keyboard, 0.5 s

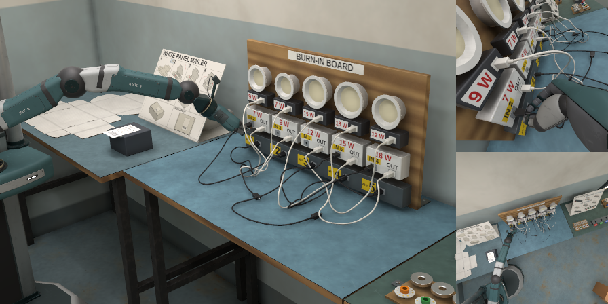R 17 695 1930, 48 53 70, 56 43 -71, 0, tips 14 37 124, 16 59 125, 7 44 73. Base. Camera 802, -2 38 93, 100 5 0

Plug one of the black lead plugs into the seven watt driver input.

> d3 f1 w6 middle 0 0 -5
